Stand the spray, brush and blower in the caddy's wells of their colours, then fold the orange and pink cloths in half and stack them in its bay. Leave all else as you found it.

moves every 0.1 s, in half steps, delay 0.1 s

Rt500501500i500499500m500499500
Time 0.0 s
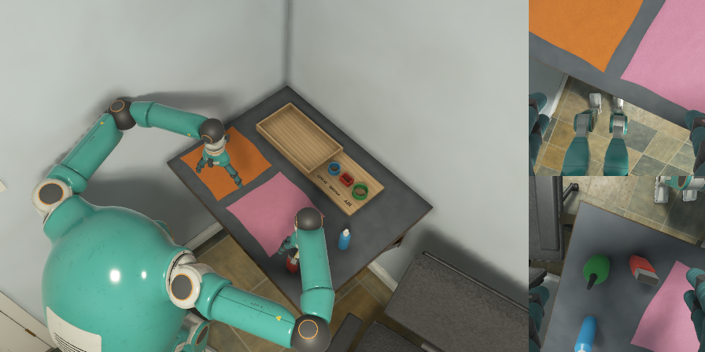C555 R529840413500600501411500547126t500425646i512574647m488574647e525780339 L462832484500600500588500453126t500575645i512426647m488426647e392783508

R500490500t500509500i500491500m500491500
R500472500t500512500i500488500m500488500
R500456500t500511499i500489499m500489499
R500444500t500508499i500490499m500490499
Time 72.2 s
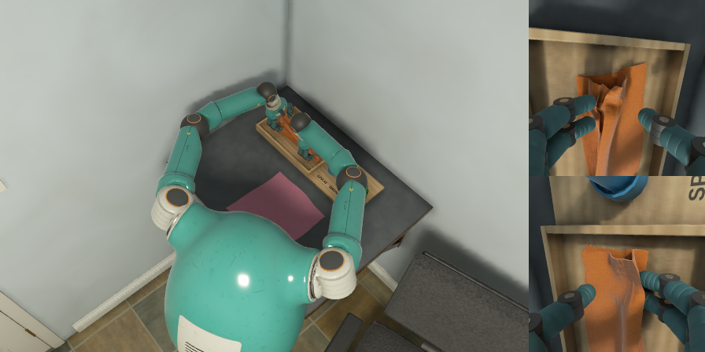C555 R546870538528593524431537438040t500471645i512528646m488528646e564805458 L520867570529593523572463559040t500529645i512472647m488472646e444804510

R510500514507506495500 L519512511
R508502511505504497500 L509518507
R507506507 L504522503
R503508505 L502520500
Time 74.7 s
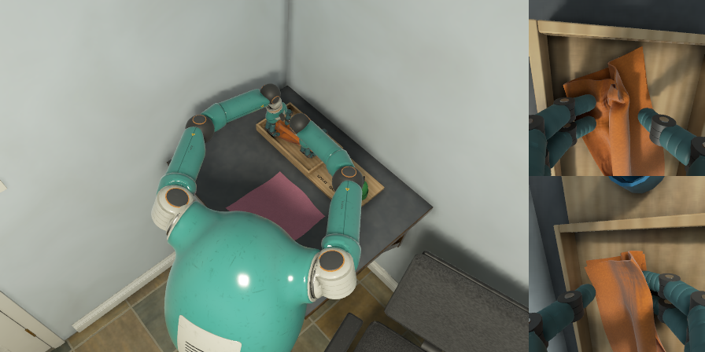C555 R549871541534590527430543443040t500471645i512528646m488528646e561806458 L516872566518597515576476561040t500529645i512472647m488472647e448804510

R498500498t500504500i500496500m500497500 Lt500496500i500505500m500505500
R496500497i500495500m500496500 Lt500495500i500506500m500506500
R495500495t500504500m500496500 L502498502t500495500m500506500
R495498495t500504500i500495500m500496500 Lt500495500i500506500m500506500
R497498495t500504500i500495500m500496500 Lt500495500i500506500m500506500
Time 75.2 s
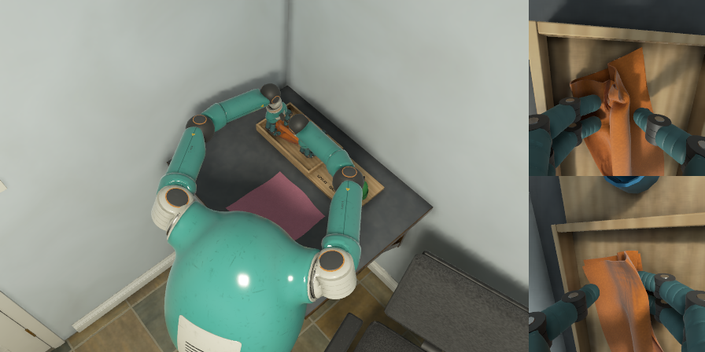C555 R548871540534590527430543443032t500475645i512523646m488524646e561806458 L516872566518597515576476561029t500524645i512478647m488478647e448804510

R494500497t500504500m500496500 Lt500495500i500506500m500506500
R494502497t500504500i500495500m500496500 Lt500495500i500506500m500506500
R495502495t500504500i500496500m500496500 Lt500495500i500506500m500506500
R497502495t500504500i500496500m500496500 Lt500495500i500506500m500506500
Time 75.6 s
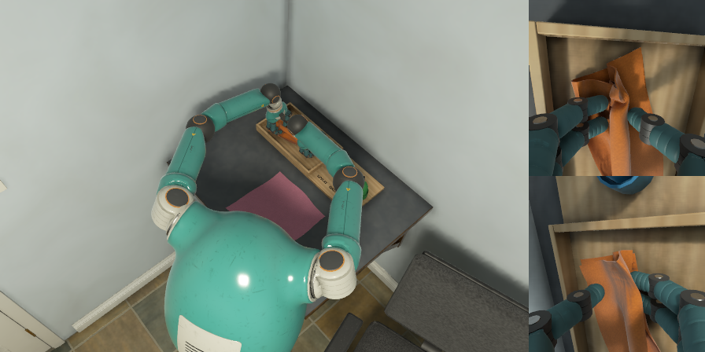C555 R547871540534590527430543443022t500480645i512518646m488520646e562806458 L516871566518597515576476561016t500518645i512484647m488485647e448804510

R497502495t500504500i500495500m500496500 Lt500495500i500506499m500506499
R494502497t500504500m500496500 Lt500495500i500506499m500506499
R494502497t500504500i500495500m500496500 Lt500495500i500506500m500506500
R494502497t500504500i500495500m500496500 Lt500495500i500505500
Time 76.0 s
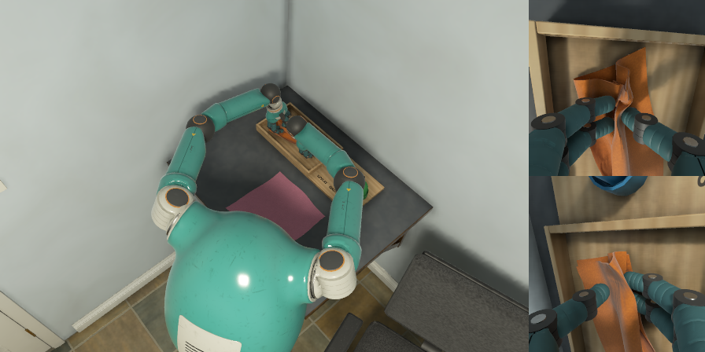C555 R546871539534590527430543443012t500485645i512513646m488515646e562806458 L516872566518597515576476561003t500512646i512491646m488492646e448804510

R495502495t500504500i500495500m500496500 Lt500495500i500505500m500505500
Rt500504500i500495500m500496500 Lt500494500i500506500m500506500
Rt500504500i500495500m500496500 Lt500494499i500506499
Rt500504500i500495500m500496500 Lt500493497m500506497
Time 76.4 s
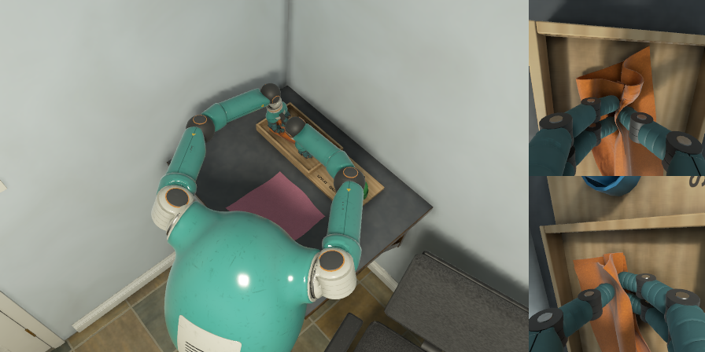C555 R545872538534590527430543443002t500490645i512507647m488511646e562806458 L516871566518597515576476561000t500510647i512494648m488495648e448804510

Rt500504500i500495500m500496500 Lt500484492i500513494m500513494
Rt500505500i500495500m500496500 Lt500477487i500518490m500518490
Rm500495500 Lt500475487i500520490m500520490
Rt500501500m500494500 Lt500476487i500519490m500519490
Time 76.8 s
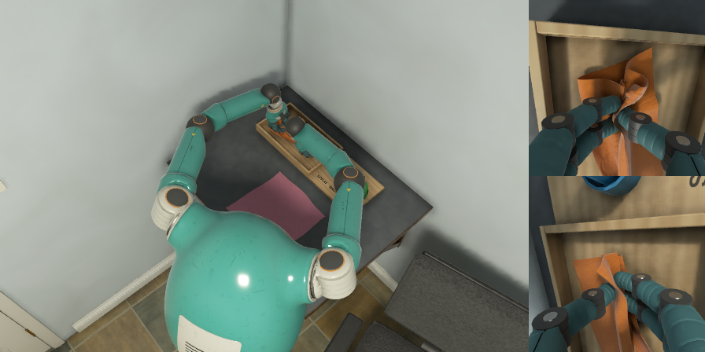C555 R545872538534590527430543443000t500492647i512505648m488508648e562806458 L516871566518597515576476561000t500508646i512496648m488497647e448804510

Rt500501499m500493499
Rt500506498i500494498m500495498
Rt500515493i500488494m500490494
R500496500t500522489i500483491m500485492 L500496500500500498500
R500484500t500525486i500480489m500481490 L500484500503500494500
R502472500502500498500 L500472502505500493500
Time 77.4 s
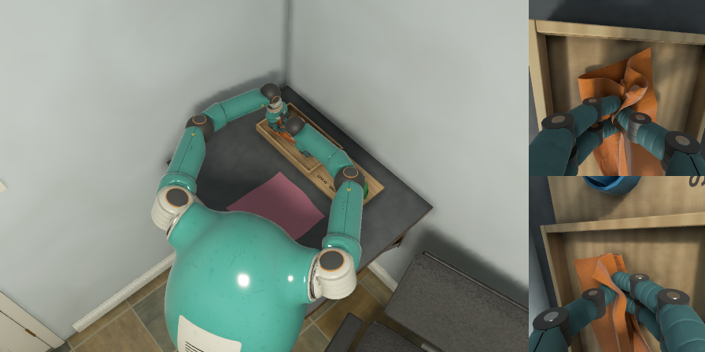C555 R545871538534590527430543443000t500492646i512503648m488507647e562806458 L516871566519597516576475561000t500508646i512495648m488497647e448804510

R504468501 L504466503507500491500
R508464503 L511464508507500491500
R511456508500500498500 L518458515510500487500
R515448510 L525450520512500486500
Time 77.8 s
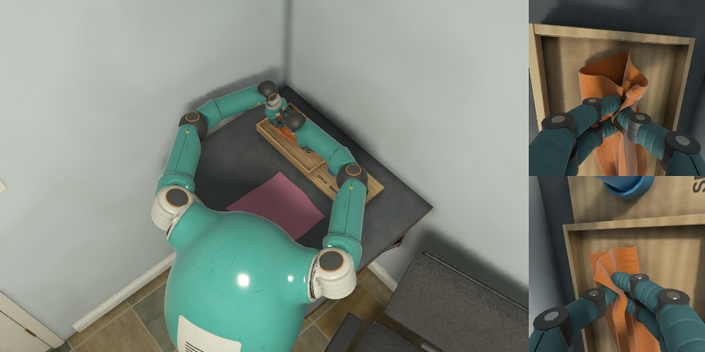C555 R546863539535589528431545444000t500492646i512503648m488507647e564803458 L518863567525594521574467559000t500508646i512495648m488497647e443802511

R517440511502500498500m500482491 L527444520513500484500
R517438511505500497500 L528440518513500484500
R516438513505500495500 L524440518510500487500
R516440513505500493500 L522440517507500491500
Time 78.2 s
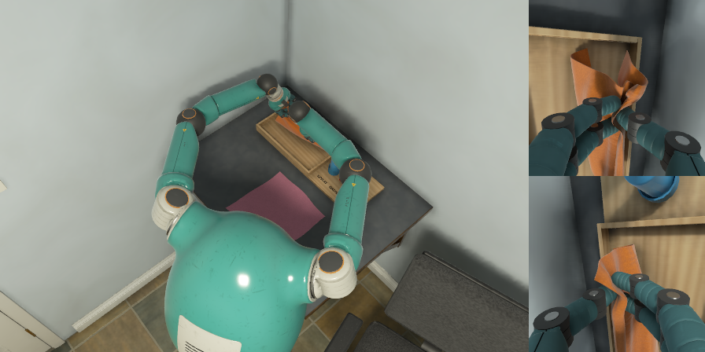C555 R549851541536588530432547445000t500492646i512503648m488506647e565796458 L524851571536589529569454555000t500508646i512495648m488497647e442798511

R518440513505500493500 L520440515505500491500
R516446513505500493500 L518444513505500493500
R513456510505500495500 L512454512505500495500
R507472507503500496500 L509468507505500497500
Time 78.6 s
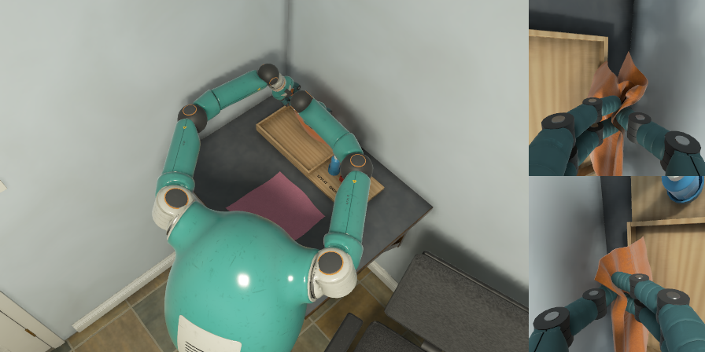C555 R553839544541585534434553446000t500492646i512503648m488506647e565789459 L528839575541585533566447553000t500508646i512495648m488497647e443793511

R503486505 L503486505
hold
hold
L500500500
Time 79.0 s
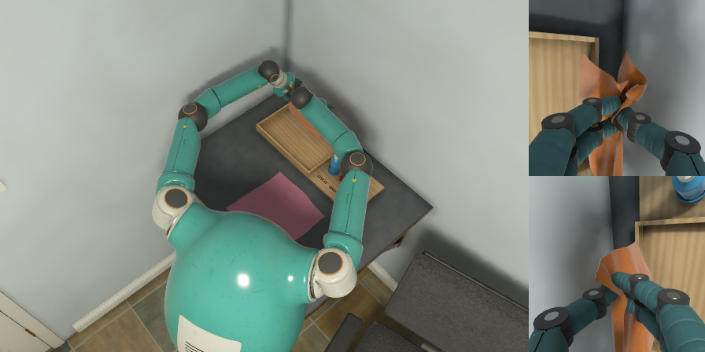C555 R553836545542584534435554447000t500492646i512503648m488506647e565787459 L529836575542584534566446553000t500508646i512495648m488497647e444792511

hold
hold
hold
hold
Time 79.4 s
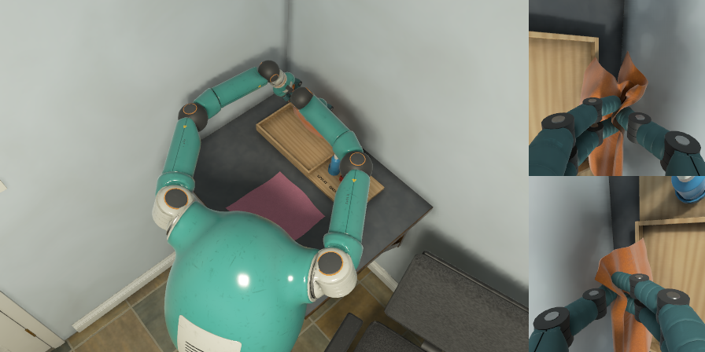C555 R553836545542584534435554447000t500492646i512503648m488506647e565787459 L529836575542584534566446553000t500508646i512495648m488497647e444792511

hold
hold
hold
hold
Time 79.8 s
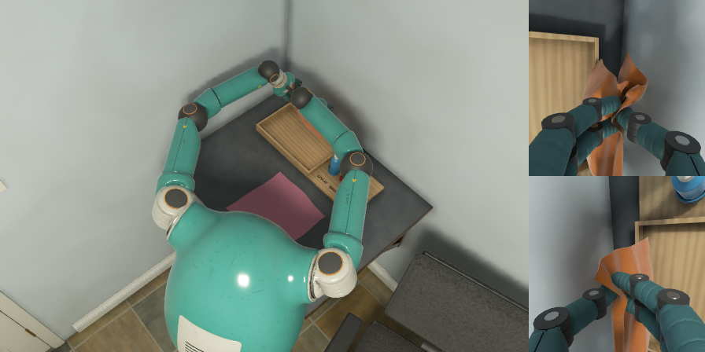C555 R553836545542584534435554447000t500492646i512503648m488506647e565787459 L529836575542584534566446553000t500508646i512495648m488497647e444792511

hold
hold
hold
hold
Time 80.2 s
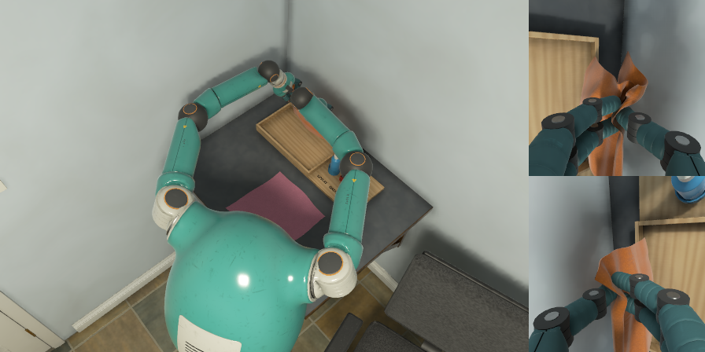C555 R553836545542584534435554447000t500492646i512503648m488506647e565787459 L529836575542584534566446553000t500508646i512495648m488497647e444792511

hold
hold
hold
hold
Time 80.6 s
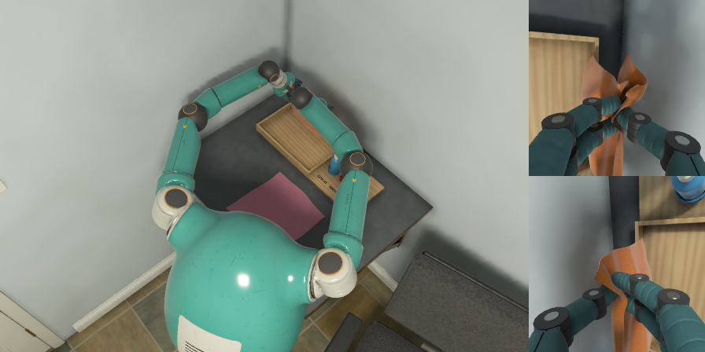C555 R553836545542584534435554447000t500492646i512503648m488506647e565787459 L529836575542584534566446553000t500508646i512495648m488497647e444792511

hold
hold
hold
hold
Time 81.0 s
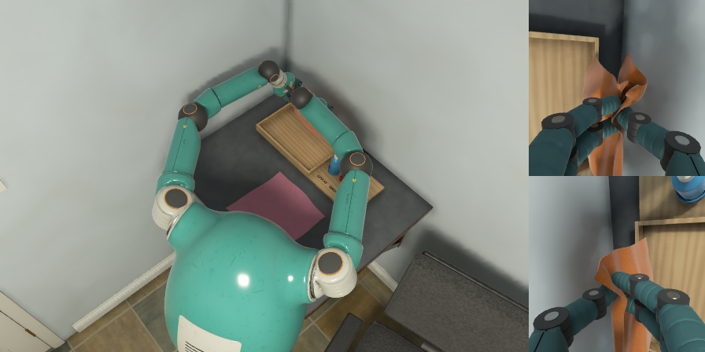C555 R553836545542584534435554447000t500492646i512503648m488506647e565787459 L529836575542584534566446553000t500508646i512495648m488497647e444792511

hold
R499518494 L498514498
R496536489 L497532493500500498500
R490548484 L495546491
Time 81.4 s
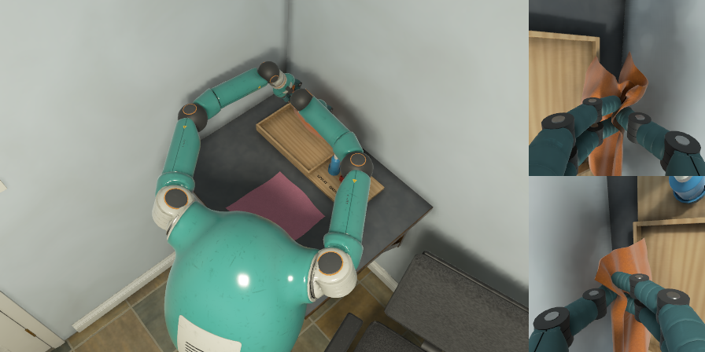C555 R553838544542584534435554447000t500492646i512503648m488506647e565788459 L529838575542584534566446552000t500508646i512495648m488497647e444792511

R485548479500502500500 L494548489
R478550474498502502500 L490548486498500502500
R474546474495500503500 L484548483
R469542475495500505500 L478544483495500503500
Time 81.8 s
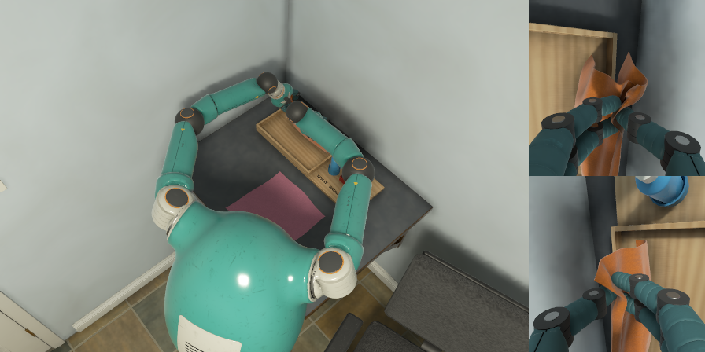C555 R549849540541585533434553447000t500492646i512503648m488506647e567793458 L527848572542584534566446553000t500508646i512495648m488497647e441797511

R469542475495500505500 L472544482495500505500
R469542475495500505500 L474542482495500505500
R473542478 L475542480495500505500
R480540485498500502500 L476538482
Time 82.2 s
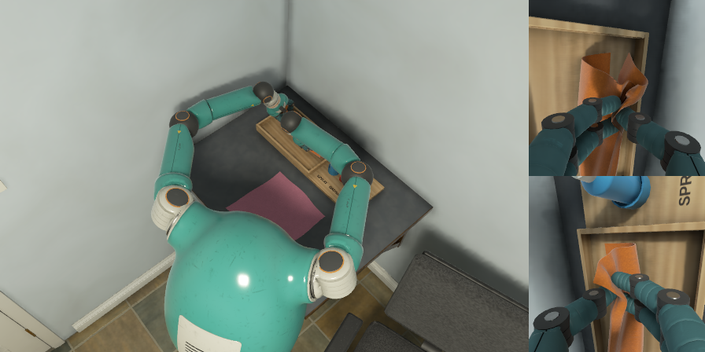C555 R543858534538587531432549445000t500492646i512503648m488506647e567798458 L522857568539587531567450555000t500508646i512495648m488497647e436801511

R491538491500500502500 L478538484497500504500
R506530503502500500500 L491534495500500502500
R518524513502500498500 L503530505502500498500
R522522516 L513526510
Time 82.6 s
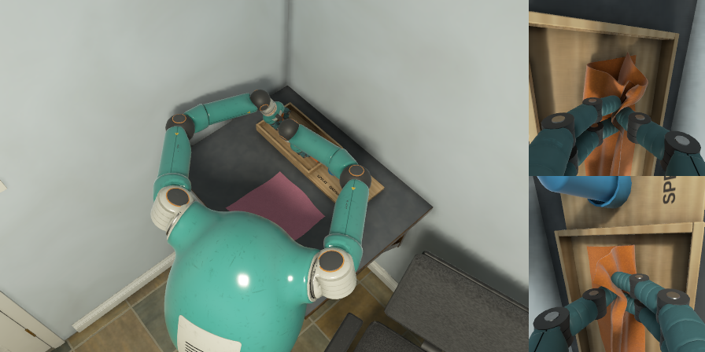C555 R542865534538587531432549446000t500492646i512503648m488506647e566803458 L519865566538588530568452555000t500508646i512495648m488497647e432804511

R518520515 L516522513
R514520512 L514520512
R513520510498500502500 L513518510498500502500
R513520508497500504500 L509518507
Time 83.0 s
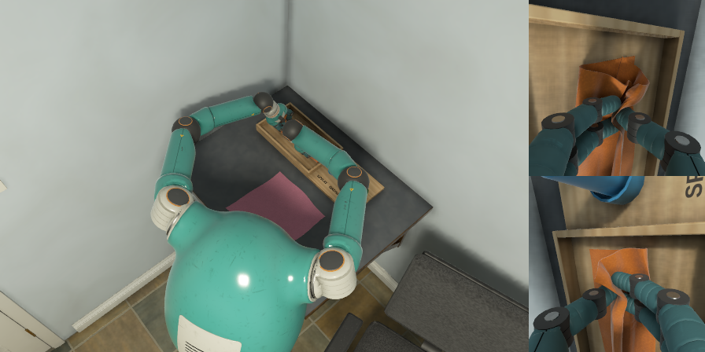C555 R545870537538587531432549445000t500492646i512503648m488506647e565805458 L522870568538587530568451555000t500508646i512495648m488497647e437807510

R511518508 L509516507500500502500
R505512505 L505512505500500502500
hold
R500500500
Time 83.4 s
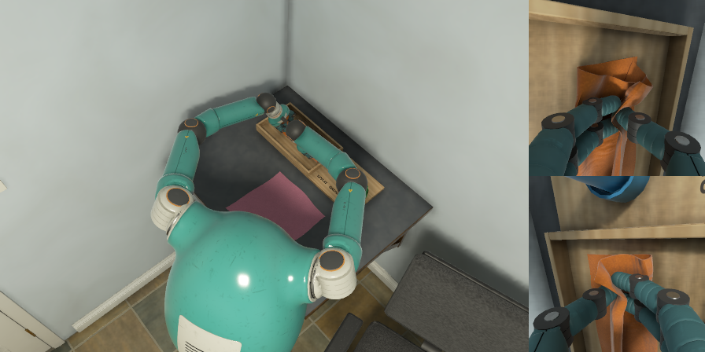C555 R547873538537588530431547445000t500492646i512503647m488506647e564807457 L523873569537588529569453555000t500508646i512495648m488497647e441809510

hold
R500498500498500502500 L498496500
R496482497495500505500 L494482497495500505500
R491464493493500509500 L491464493493498509500
R489450490490500513500 L488450488490498513500
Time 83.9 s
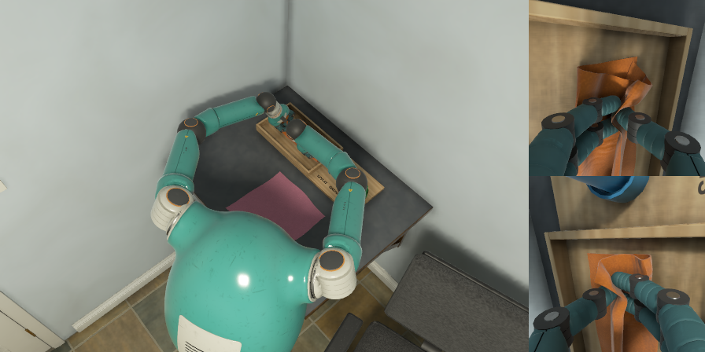C555 R547871538535589528431545444000t500492646i512503647m488506647e564806458 L523871569536589528569454556000t500508646i512495648m488497647e441808510

R486450488488500514500 L482450485488500514500
R478464483487500516500 L476464482485500516500
R473486478485500518500 L471484477485500518500
R471506475483500522500 L469504475484500522500
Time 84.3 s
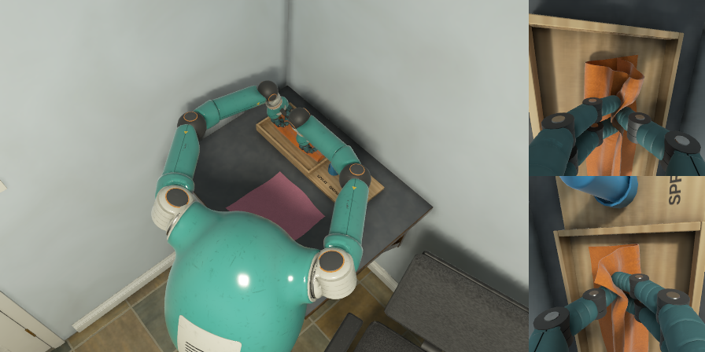C555 R543862535526594521427533441000t500492646i512503647m488506647e566801458 L519862566526594521573466560000t500508646i512495648m488497647e442801511

R471516477483500522500 L469516475482500524500
R476524482485500520500 L477524480483500520500
R484528487487500516500 L484528487485500516500
R493530493490500515500 L491530495490500515500
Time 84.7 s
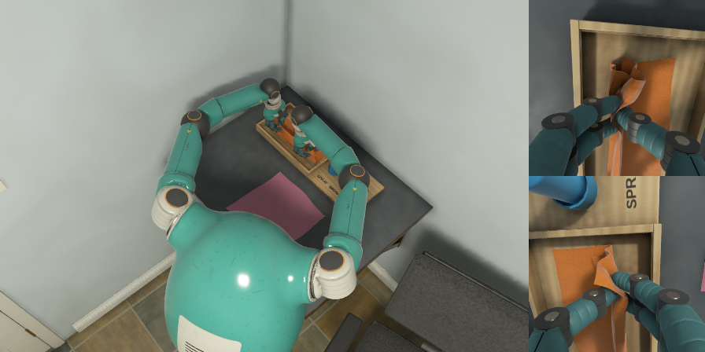C555 R537865530511599509423515438000t500493646i512503647m488506647e565803458 L512864560512599509577485563000t500507646i512496648m488497647e446800511

R500530500490500513500 L498530500492500513500
R505526505493500509500 L505526505492500511500
R507520505493500507500 L507522507493500507500
R506512503 L505512505
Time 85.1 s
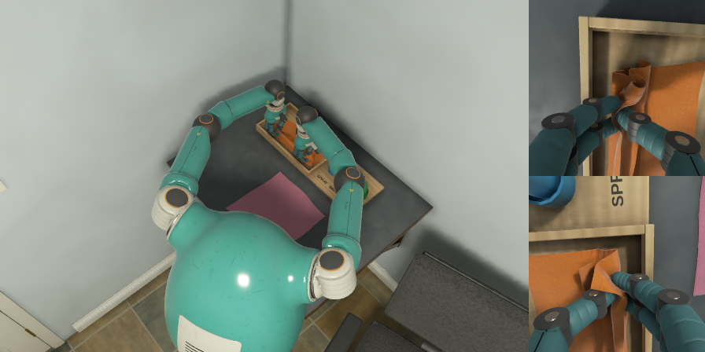C555 R536871529502600502422503437000t500493646i512503647m488506647e562807458 L511871560502600502577497563000t500507646i512496648m488497647e456803508

L502504502500500502500
hold
hold
R500506500 L500506500
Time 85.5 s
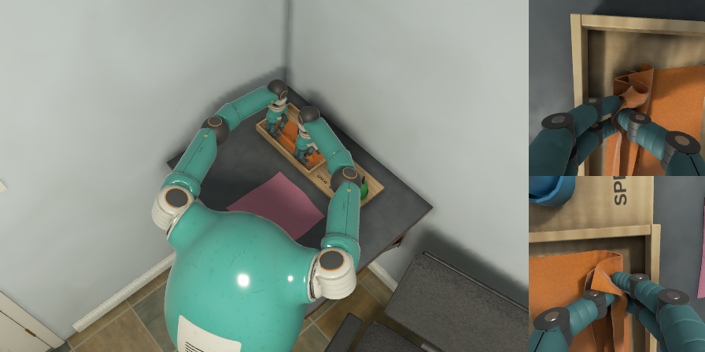C555 R537872529501600500422500437000t500493646i512503647m488506647e560807458 L512872560501600500577500563000t500507646i512496648m488497647e460803507

R500512500 L498508500
L498508500
hold
L500502500
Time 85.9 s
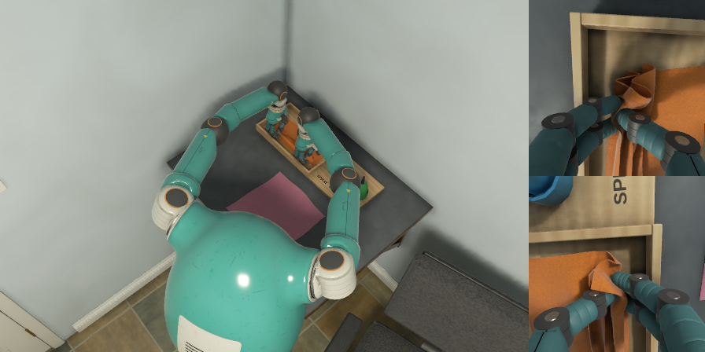C555 R537874529501600500422501437000t500493646i512503647m488506647e560808458 L512873560501600500577500563000t500507646i512496648m488497647e460804507

hold
Rt500522487i500482490 Lt500478487m500518490
R502504500500500502500t500514492i500491494m500490494 Lt500486492i500510494m500509494
Rt500497497i500507498m500505498 L502502502500500502500t500503498i500494498m500493498
R504504503t500485500i500519500m500515500 L503502505t500515500i500483499m500481500
R506502503498500502500t500482500i500520500m500518500 L505502505498500502500t500518501i500481500m500480501
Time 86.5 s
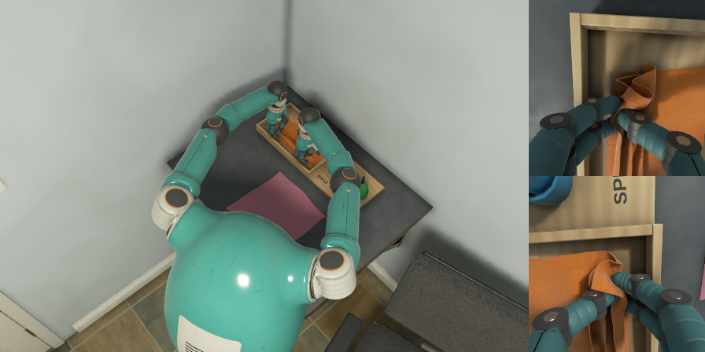C555 R537874529500600500422500437000t500492645i512504646m488507646e560808458 L512873560500600500577500563000t500507645i512495647m488496646e461804507

R503502505t500482501i500519500m500519501 L506500503498500502500t500518501i500481501m500480501
R500502502t500487501i500516501m500516501 L502502500t500512500i500484501m500483500
R498500502t500491501i500514501m500513501 L502502502i500487501m500487500
R498502502m500510501 L502504502t500499500m500490500
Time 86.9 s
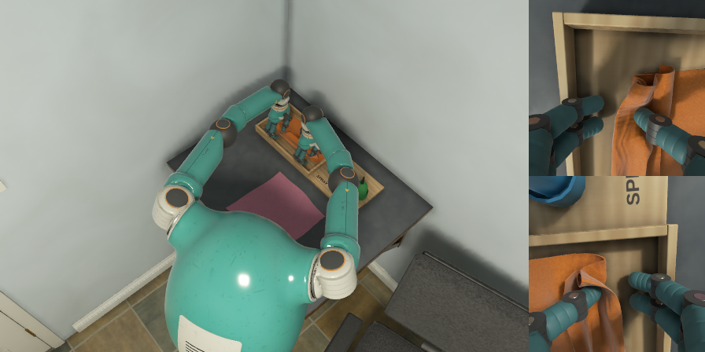C555 R539874530499600499422499437030t500474645i512521645m488521646e558807459 L514873561499600499578501563032t500527645i512478646m488478646e467804504

R497502504i500509501 L504504503t500496500m500493501
R497502504t500500501m500506501 L504504503t500495500m500495501
R497502504t500501501i500505502m500504502 Li500497500m500497501
R499504504t500503501i500503502m500502502 L502504500500500500500i500499500m500499501e542502478
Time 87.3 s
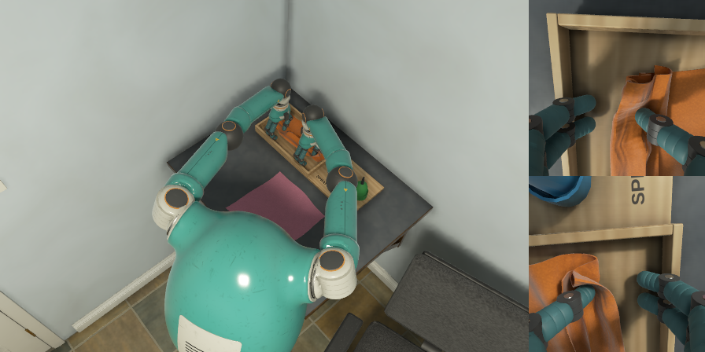C555 R539874531499600499422498437041t500470645i512527646m488528646e557807459 L514873562499600499578502563037t500526645i512472646m488472646e472804502

Rt500503500i500501501m500500501 Li500501501m500500501e540502478
R498504502t500503500i500499501m500498500 Li500502501m500502501
Ri500497500m500496499 Li500503501m500502501
Rt500503500i500496500m500495499 L502504502i500503500m500503501
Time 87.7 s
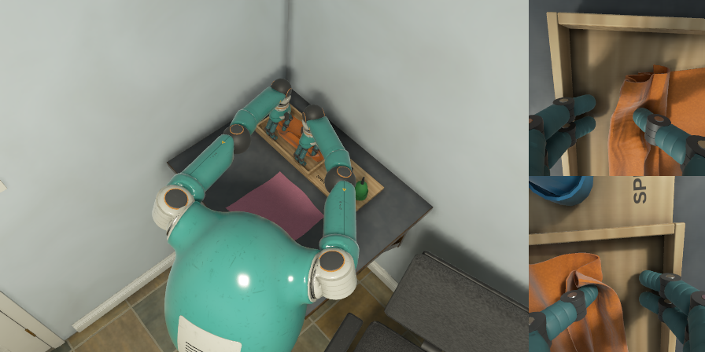C555 R540874531499600499422498437039t500473646i512529647m488529648e556806459 L514873562498600499578502563035t500524645i512472647m488472647e478804499

Ri500496500m500495499 Li500504500m500503500
Ri500496500 Lm500504500
Rt500502500i500497500
R500500500i500498499 L502500502
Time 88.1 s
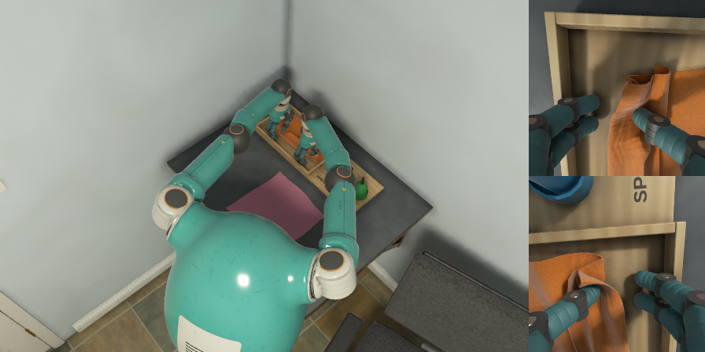C555 R539874531499600499422499437032t500475646i512525647m488524647e556807459 L514873562498600499578502563031t500524645i512476647m488475647e477804499

R500490500 L502488502500500498500m500501499e460492524
R498476502502500498500 L502474502e434484536
R497464504 L498466502503500496500e438480533
R499464504503500496500t500499500 L500466500503500494500
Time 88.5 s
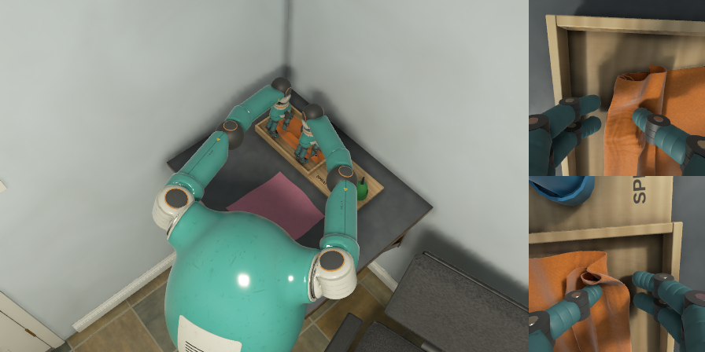C555 R539871532500600500422500437029t500477646i512523647m488523647e558806459 L514871562499600499578501563030t500524645i512477647m488478647e470802503

R506466511505500493500 L505468507505500493500
R510482516508500489500 L512482512507500491500
R512486524510500487500 L517486519510500487500
R516490529512500488500 L519490523510500485500
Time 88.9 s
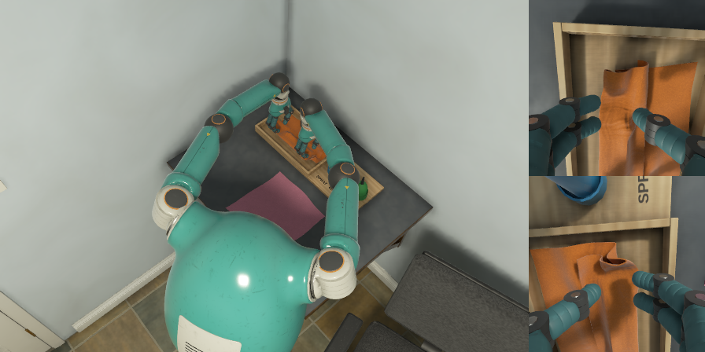C555 R540865534505600504422506437030t500476646i512523647m488523647e558802460 L516865564504600504577494563030t500524645i512477647m488478646e463799506

R512494524510500487500 L513496518510500487500
R510498516507500491500 L512498512507500491500
R505498509
L501500504
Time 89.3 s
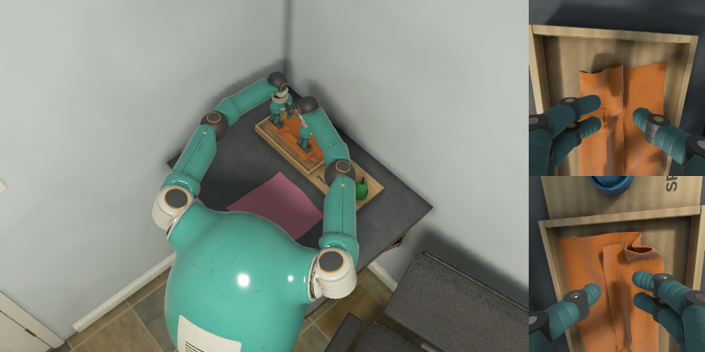C555 R543863539513599511423517438030t500476646i512523647m488523647e555800460 L519863568513599510576483562030t500524645i512477647m488478646e460799508

hold
L500500500
R500504500 L500504500
R504520503503500496500 L500520500502500498500
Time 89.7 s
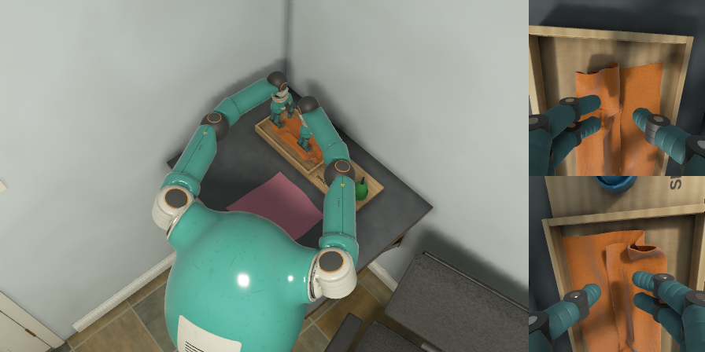C555 R543863539513598511423517438030t500476646i512523647m488523647e555800461 L520863568514599511576483562030t500524645i512477647m488478646e461799507

R507536505503500494500 L502536500
R509540505 L500540502500502500500
R505530505 L500534500
R502522500500500502500 L500522498497500504500
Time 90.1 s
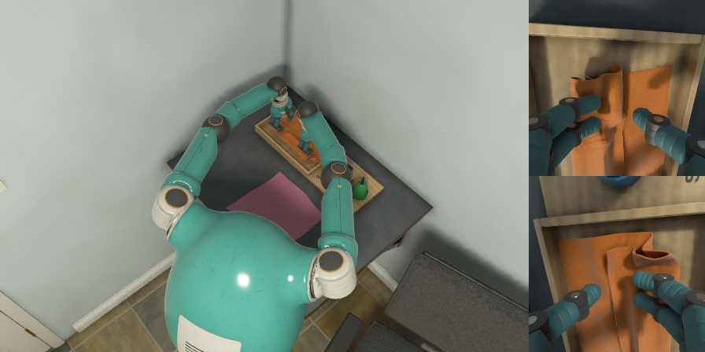C555 R545870540516598512424520438030t500476646i512523647m488523647e552803460 L520870568514598511577482562030t500524645i512477647m488478646e461802507

R496514497497500506500 L495514495495500505500
R487508492493500509500 L489506490493500509500
R478504486490500513500 L482504487492500511500
R474504482488500514500 L480504483490500513500
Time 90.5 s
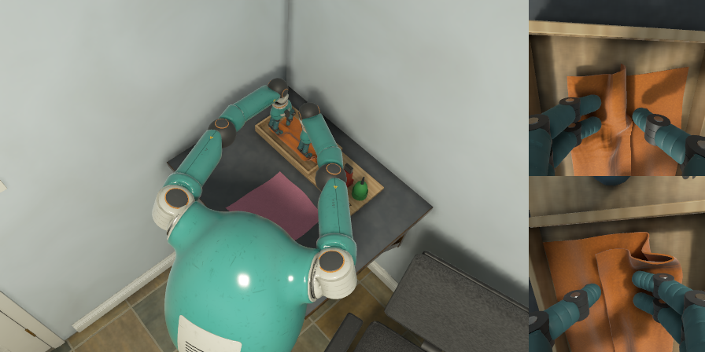C555 R543872539511599509423514438030t500476646i512523646m488523647e549805461 L518872567509599507577488562030t500524645i512477647m488478646e466804505

R478504483490500515500 L478504483490500515500
R486502488493500509500 L488502488493500509500
hold
hold
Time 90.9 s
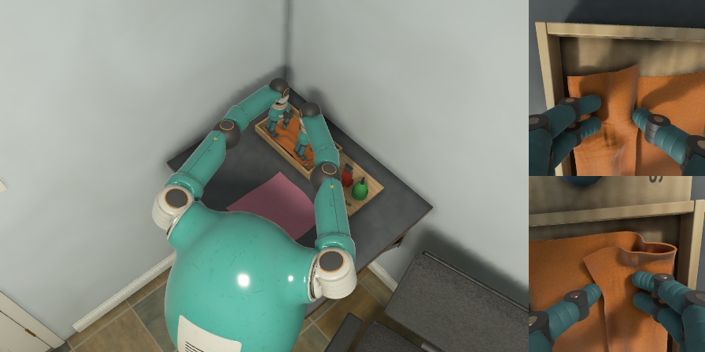C555 R539873536503600502422504437030t500476646i512523646m488523647e545804461 L514873564502600501578498563030t500524645i512477647m488478646e470804503

hold
Rt500505500i500496500m500496500 L500500500500500502500t500496500i500505499m500503500
R498502498500500502500t500506500i500495500m500495500 L500502498t500495500i500506499m500504500
Rt500506500m500495500 L500502498498500502500i500506500m500504500
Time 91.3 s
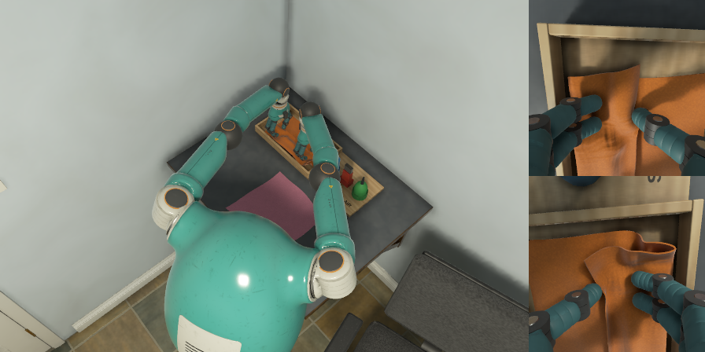C555 R539873536503600502422504437026t500478646i512521647m488522647e544804461 L514873564501600501578498563026t500522645i512479647m488479646e471804503

R498502498498500502500t500506500i500495500m500495500 L496502499t500495500i500505500m500504500
R498500498498500502500t500506500i500495500m500495500 L498500498498500502500t500495500i500504500m500504500e522500487
R498500498498500502500t500506500i500495500m500495500 L496500499500500502500i500505500m500504500e522500487
R498500498t500506500i500495500m500495500 Lt500495500i500505500m500504500e511500494
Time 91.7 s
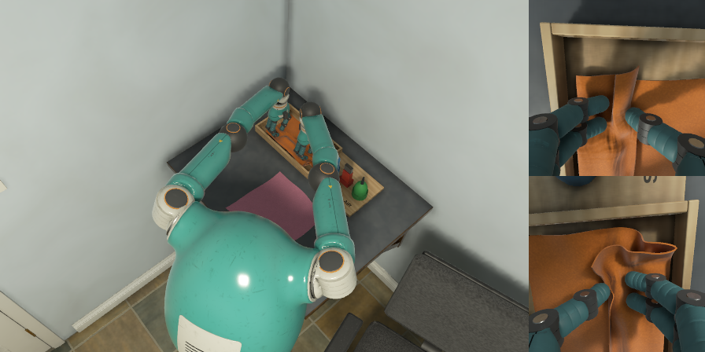C555 R539873535501600501422502437013t500485646i512515647m488516647e543804461 L514873564500600500578500563015t500516645i512485646m488484646e475804501

R498500498498500502500t500506500i500495500m500495500 L500498500t500495500i500505500m500504500
Rt500506500i500495500m500495500 Lt500495500i500505500m500504500e487500508
R498500500t500506500i500495500m500495500 Lt500495500i500505500m500504500
R498500500500500500500t500506500i500495500m500495500e504502501 L498500500t500495500i500505500m500504500
